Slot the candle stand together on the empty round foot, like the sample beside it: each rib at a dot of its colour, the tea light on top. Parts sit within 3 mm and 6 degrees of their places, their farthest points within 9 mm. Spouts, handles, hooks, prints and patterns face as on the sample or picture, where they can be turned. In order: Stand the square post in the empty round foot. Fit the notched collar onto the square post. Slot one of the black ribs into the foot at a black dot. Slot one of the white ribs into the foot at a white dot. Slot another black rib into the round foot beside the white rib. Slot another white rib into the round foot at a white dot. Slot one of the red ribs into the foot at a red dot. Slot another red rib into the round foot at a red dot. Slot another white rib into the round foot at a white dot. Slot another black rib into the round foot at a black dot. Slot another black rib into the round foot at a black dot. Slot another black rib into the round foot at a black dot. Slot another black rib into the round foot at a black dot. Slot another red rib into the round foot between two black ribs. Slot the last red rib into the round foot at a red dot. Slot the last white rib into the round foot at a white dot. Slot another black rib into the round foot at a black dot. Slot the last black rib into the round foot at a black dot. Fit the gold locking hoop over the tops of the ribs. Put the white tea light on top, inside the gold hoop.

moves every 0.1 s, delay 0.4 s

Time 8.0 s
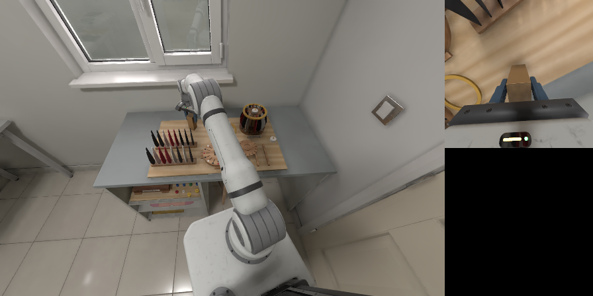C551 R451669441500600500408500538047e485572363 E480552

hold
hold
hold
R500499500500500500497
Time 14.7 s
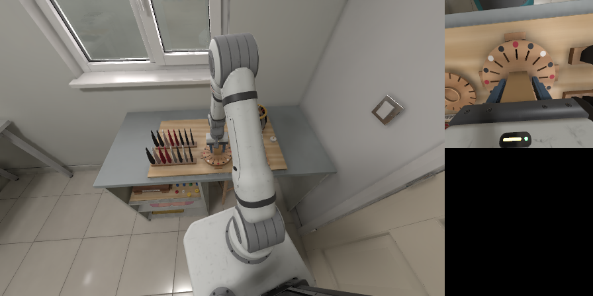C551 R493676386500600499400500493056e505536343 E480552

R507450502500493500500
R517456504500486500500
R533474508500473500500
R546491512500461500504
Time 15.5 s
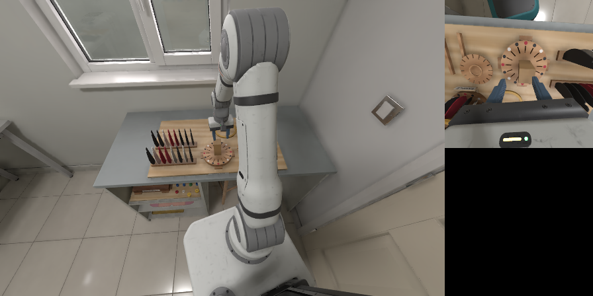C551 R500649388499600499404499472056e513523326 E480552

R544520511501462499500
R532535508501471499500
R518547504500483499500
R507550502
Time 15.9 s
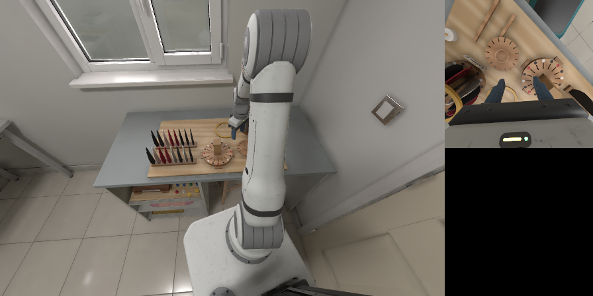C551 R522649393499600499442499419060e522524329 E480552

R500544500
R499534499
R500519499
hold
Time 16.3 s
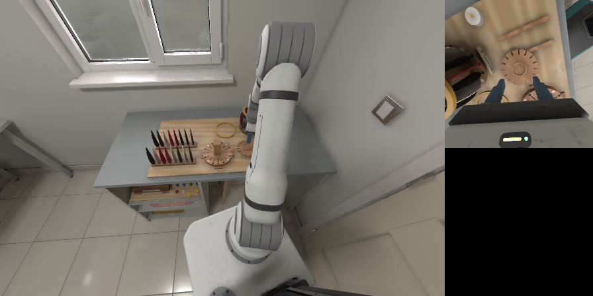C551 R536662396499600500481500402060e529531338 E480552

hold
hold
hold
hold
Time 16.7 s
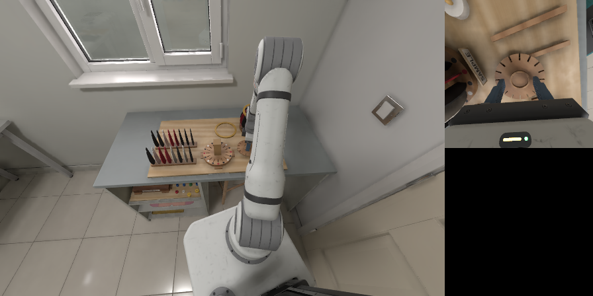C551 R536676396500600500481500402060e531539347 E480552

hold
R498506499500500500492
R497510499500500500460
R497509499500500500460
R499503500500500500460
R500501500500500500460
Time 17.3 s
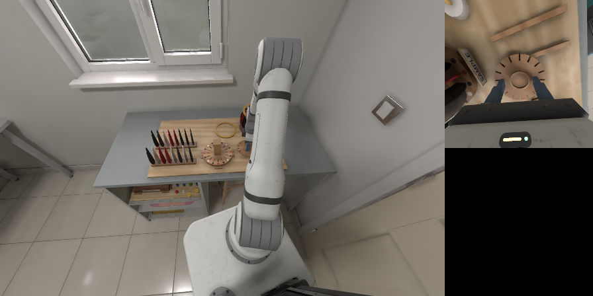C551 R536676396500600500481500402060e531539348 E480552

R500501500500500500490
R500501500500500500490
R500501500500500500490
hold
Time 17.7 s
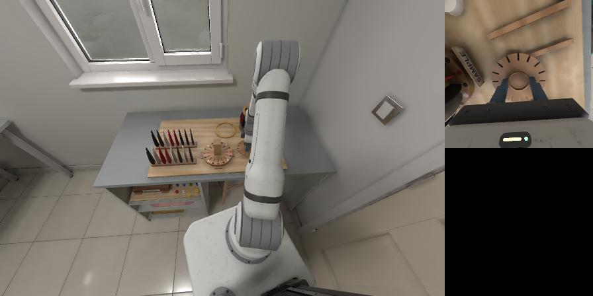C551 R535679396500600500481500402046e530541349 E480552

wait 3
R500489499
R500476500
R500460500
R500452500
R498447499500501500500
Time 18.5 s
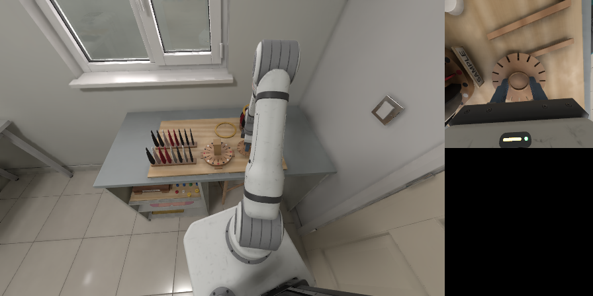C551 R535679396500600500482500402045e530541349 E480552

R494448498500502500500
R481457496500506500500
R467468493500510500500
R455483491500513500500
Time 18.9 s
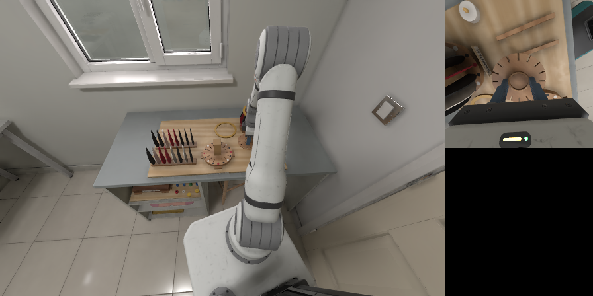C551 R535662396500600500481500402045e529533340 E480552

R449493489499515501500
R447499488499516501500
R448500488500516501500
R451501488500515500500
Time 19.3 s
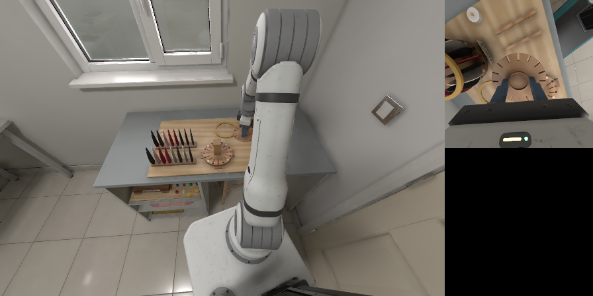C551 R526646394501600501471501404045e525524328 E480552

R456501490500513501500
R469506493500509501500
R482510496500506501500
R493508498
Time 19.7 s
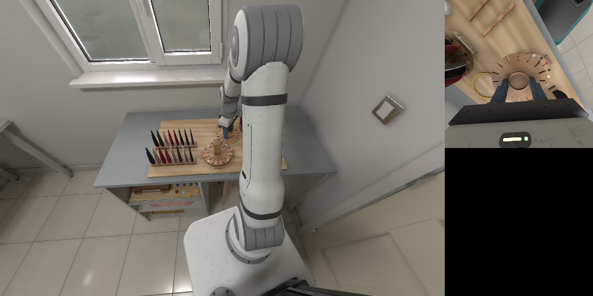C551 R504645389501600500450500413045e516522324 E480552

R498503500
R500500500500500500500
hold
hold
